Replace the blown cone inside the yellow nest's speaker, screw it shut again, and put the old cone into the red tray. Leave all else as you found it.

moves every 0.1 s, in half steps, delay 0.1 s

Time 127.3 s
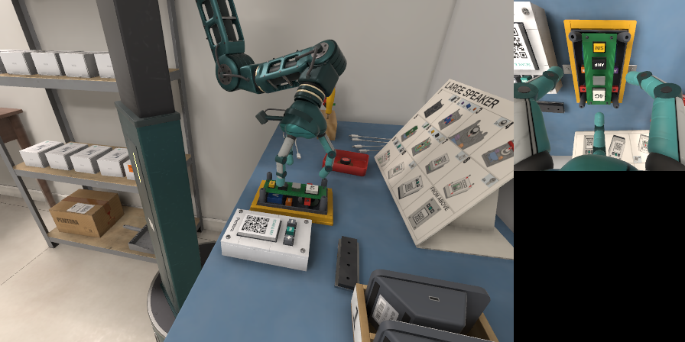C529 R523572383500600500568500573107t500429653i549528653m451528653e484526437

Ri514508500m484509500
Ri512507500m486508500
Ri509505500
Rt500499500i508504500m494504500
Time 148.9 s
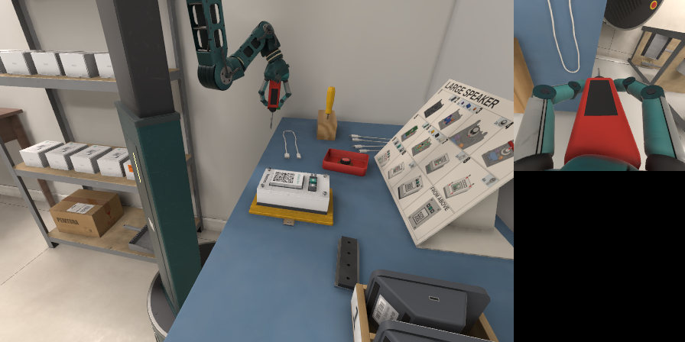C529 R512565507493599515415486550038t500470651i526515651m481511651e465530458

R439576457481506495500i463477474
R451574459481506495500i463476474
R474568469485506496500i463476474
R493560479i463476474
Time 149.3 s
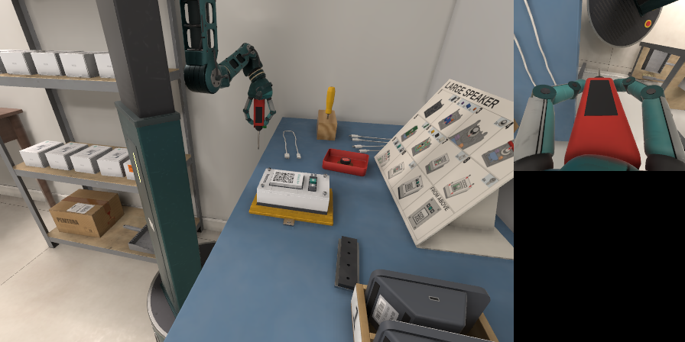C529 R499581498497600501417497555038t500470651i526515651m481511651e459530447

R509546489497502500500i463476474
R512534494i463476474
R508516499i463476474
R503504500i463476474
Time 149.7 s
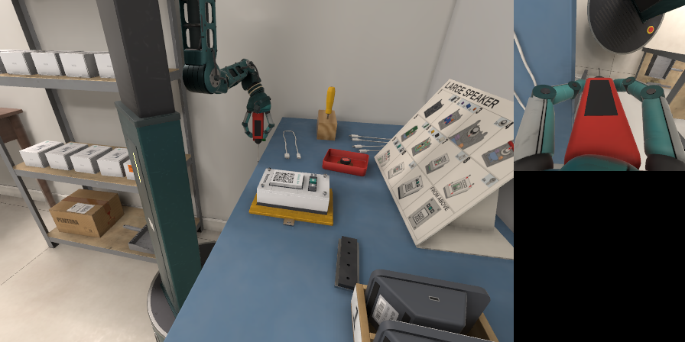C529 R500592495498600498418500557038t500470651i526515651m481511651e459530446

Ri463476474
Ri463476474
Ri463476474
R506496499i463476474
R510496497i463476474
